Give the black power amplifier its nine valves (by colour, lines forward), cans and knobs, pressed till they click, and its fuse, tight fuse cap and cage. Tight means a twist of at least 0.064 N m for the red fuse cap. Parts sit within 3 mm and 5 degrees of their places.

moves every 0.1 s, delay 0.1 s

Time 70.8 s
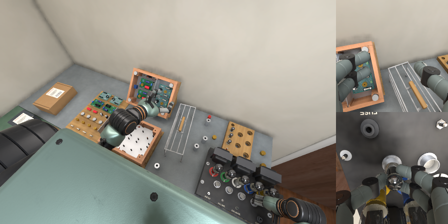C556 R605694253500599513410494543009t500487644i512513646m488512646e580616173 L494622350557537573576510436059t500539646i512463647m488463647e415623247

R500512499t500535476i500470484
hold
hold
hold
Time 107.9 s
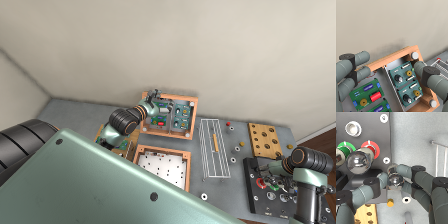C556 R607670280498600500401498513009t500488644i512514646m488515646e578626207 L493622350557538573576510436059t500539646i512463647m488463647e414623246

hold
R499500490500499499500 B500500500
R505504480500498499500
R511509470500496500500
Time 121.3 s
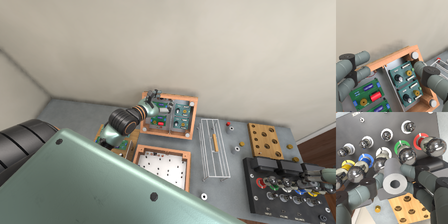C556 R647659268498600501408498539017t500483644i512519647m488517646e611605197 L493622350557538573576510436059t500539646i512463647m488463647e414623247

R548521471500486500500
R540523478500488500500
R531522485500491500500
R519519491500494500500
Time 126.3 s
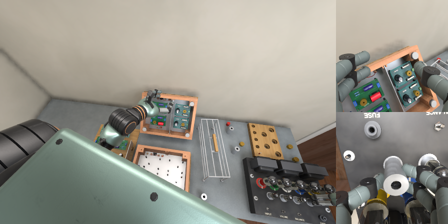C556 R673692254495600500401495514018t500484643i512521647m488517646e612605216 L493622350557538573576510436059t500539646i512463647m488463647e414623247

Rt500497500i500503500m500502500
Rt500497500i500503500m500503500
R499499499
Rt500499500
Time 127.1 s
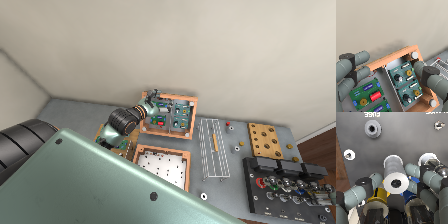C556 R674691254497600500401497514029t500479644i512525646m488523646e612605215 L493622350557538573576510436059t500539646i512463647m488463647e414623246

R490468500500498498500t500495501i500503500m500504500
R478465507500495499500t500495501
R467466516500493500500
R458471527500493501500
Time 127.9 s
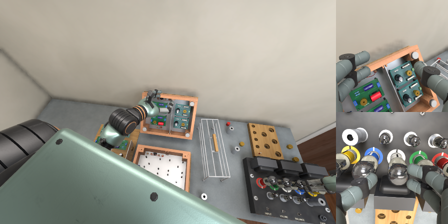C556 R652669269500600501400500501040t500471645i512528646m488528646e607609203 L493622350557538573576510436059t500539646i512463647m488463647e414623247

R452508548500495500500
R453512548500495499500
R454515547500495499500
R455519547500495500500
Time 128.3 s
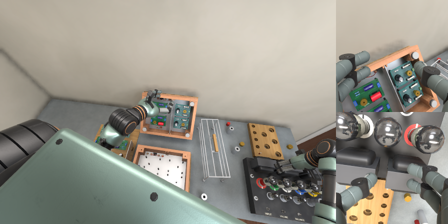C556 R632672289499600500400499493040t500471645i512528646m488528646e593620220 L493622350557538573576510436059t500539646i512463647m488463647e414623246

R457521546500495500500
R458524545500495499500
R461526542500495499500
R469526533500495499500
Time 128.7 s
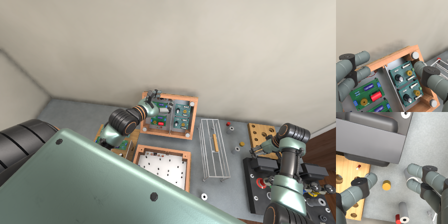C556 R614682309500600500401500486040t500471645i512528646m488528646e577622238 L493622350557538573576510436059t500539646i512463647m488463647e414623246

R476524525501496500500
R484520516
R492515508
R497508503
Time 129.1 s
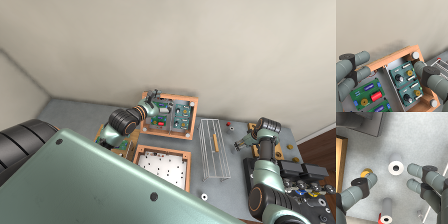C556 R604691319500600500402500480040t500471645i512528646m488528646e571618249 L493622350557538573576510436059t500539646i512463647m488463647e414623246

hold
hold
hold
R500505498500499500500
R500511497
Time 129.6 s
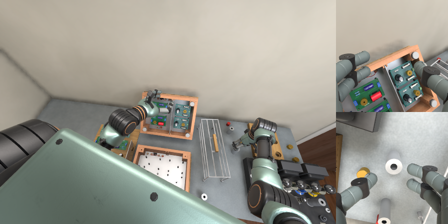C556 R603694321500600500402500480040t500471645i512528646m488528646e570618250 L493622350557538573576510436059t500539646i512463647m488463647e414623246

R501517497
R501521498
R500521499
R500517499t500504500i500496500m500496500
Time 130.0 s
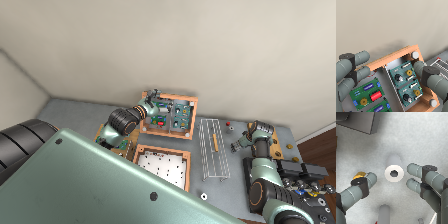C556 R603701321500600500402500479040t500471645i512528646m488528646e572616252 L493622350557538573576510436059t500539646i512463647m488463647e414623246

R500510499t500505500
R500506499t500505500i500496500m500496500
Rt500505500i500496500m500496500
Rt500505500i500496500m500496500
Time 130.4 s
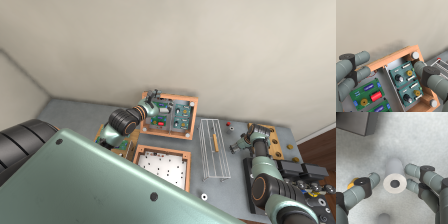C556 R603707321500600500402500480032t500476645i512525646m488524646e573614255 L493622350557538573576510436059t500539646i512463647m488463647e414623246

Rt500505500i500496500m500496500
Rt500505500i500496500m500496500
Rt500501500i500496500m500496500
Rt500507498i500495499m500495499
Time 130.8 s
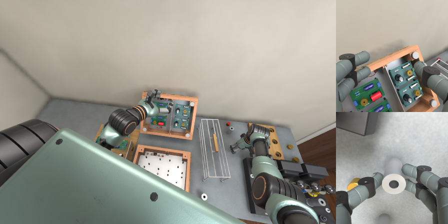C556 R603707321500600500402500480023t500481646i512521646m488521647e573614255 L493622350557538573576510436059t500539646i512463647m488463647e414623246

Rt500523489i500484493m500483493
Rt500536478i500473487m500473487
Rt500538475i500470485m500469484
Ri500470486m500468485
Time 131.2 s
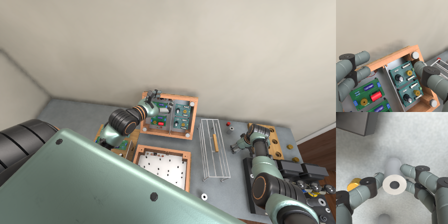C556 R603707321500600500402500480018t500483644i512519646m488519646e573614255 L493622350557538573576510436059t500539646i512463647m488463647e414623246

Rt500536477m500468484
hold
R499498499
R500490498
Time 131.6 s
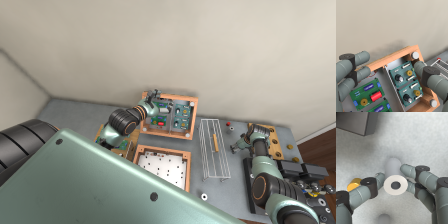C556 R603707321500600500402500480018t500484644i512519646m488519646e573614255 L493622350557538573576510436059t500539646i512463647m488463647e414623246

R500480497
R501470492
R502463486
R504459479500500501500
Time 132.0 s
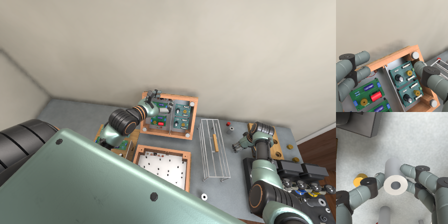C556 R603698319500600500402500480018t500484644i512519646m488519646e571617250 L493622350557538573576510436059t500539646i512463647m488463647e414623246

R506456474
R509454468500500502500
R514451462
R520454458499500502500
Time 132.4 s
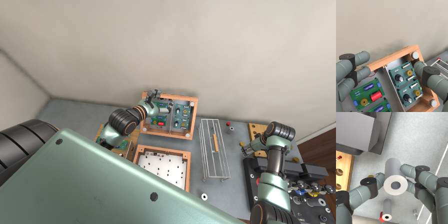C556 R606680308499600501402499480018t500484644i512519646m488519646e571624238 L493622350557538573576510436059t500539646i512463647m488463647e414623246

R526457455
R534464453
R540471452499499500500
R544479452
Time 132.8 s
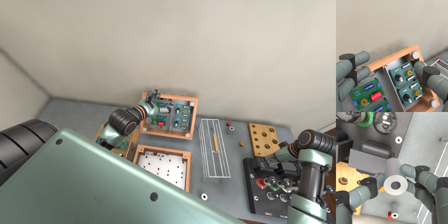C556 R618664290498600500402498479018t500484644i512518646m488519646e584624222 L493622350557538573576510436059t500539646i512463647m488463647e414623246

R546484453
R548492454
R548500456499500501500
R546511460
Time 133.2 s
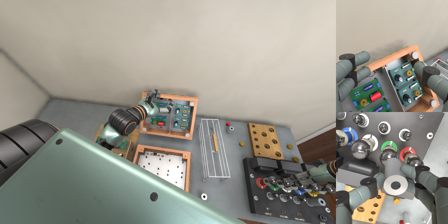C556 R637659271498600499402498479018t500484644i512518646m488519646e604612202 L493622350557538573576510436059t500539646i512463647m488463647e414623247

R543519466
R537525473
R528525481
R517521489501500500500
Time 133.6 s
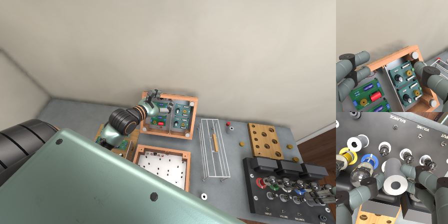C556 R654667258497600499402496479018t500484644i512518646m488519646e612602193 L493622350557538573576510436059t500539646i512463647m488463647e414623247

R509515495
R503508498t500535478i500470485m500467483
hold
hold
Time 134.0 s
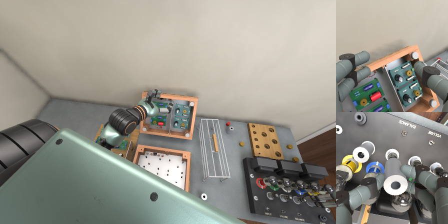C556 R659673256496600499402496479018t500484644i512518646m488519646e611604195 L493622350557538573576510436059t500539646i512463647m488463647e414623247

hold
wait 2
R498498500
hold
R498498500
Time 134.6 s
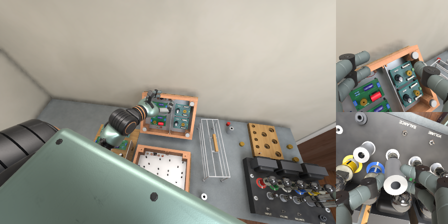C556 R658673256496600499402496479018t500484644i512518646m488519646e611604195 L493622350557538573576510436059t500539646i512463647m488463647e414623247

hold
hold
R498501499501500500500
R498503499502500500500
R499505499502500500500
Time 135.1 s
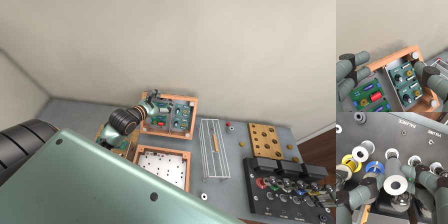C556 R658674256496600500402496479018t500484644i512518646m488519646e611604195 L493622350557538573576510436059t500539646i512463647m488463647e414623247

R499506499
R498506500
R499505500
R499507500
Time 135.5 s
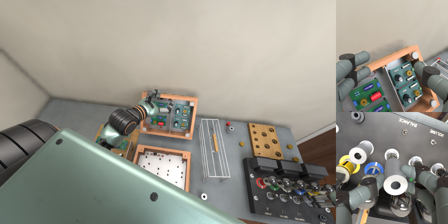C556 R658676256496600501402497479018t500484644i512518646m488519646e610604195 L493622350557538573576510436059t500539646i512463647m488463647e414623247

R499510499
R498513499
R499514499
R499513500
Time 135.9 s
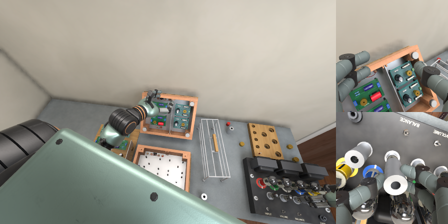C556 R658681256496600501402496479018t500484644i512518646m488519646e609606196 L493622350557538573576510436059t500539646i512463647m488463647e414623247

R499512500
R499509499
R499508499
R499506499t500535479m500466482
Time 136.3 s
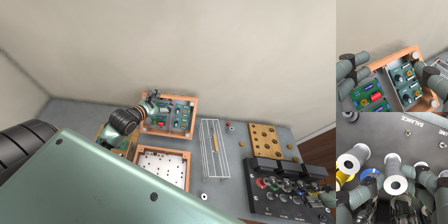C556 R658686256496600501402497479018t500484644i512518646m488519646e607609199 L493622350557538573576510436059t500539646i512463647m488463647e414623246

R499506499
R499506499
R499507500
R499507500
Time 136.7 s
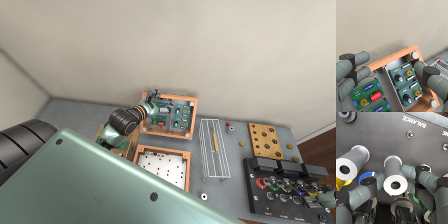C556 R658690256496600501402497479018t500484644i512518646m488519646e606610200 L493622350557538573576510436059t500539646i512463647m488463647e414623247

R499508500
R499511499
R499515499
R499518499t500536476i500470486m500469485
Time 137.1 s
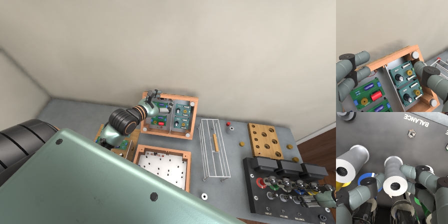C556 R660691257497600502402497479017t500484644i512518645m488519646e607611203 L494622350557537573576510436059t500539646i512463647m488463647e415623247

R499519499
R499518499
hold
hold
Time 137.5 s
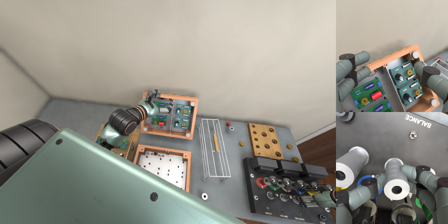C556 R660693257497600502402497478017t500485643i512519645m488521646e607611205 L494622350557537573576510436059t500539646i512463647m488463647e416623247

hold
R498509500
R499505500
R499500500
R499496500
R499496500
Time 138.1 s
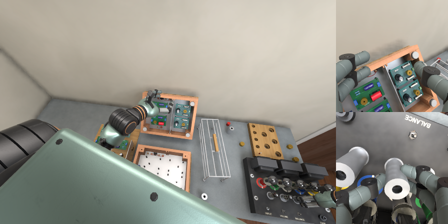C556 R659692256496600501402497479017t500486643i512519645m488521646e606611203 L494622350557538573576510436059t500539646i512463647m488463647e414623247

R498496500
Rt500534478
hold
Rt500527485i500476490m500474489
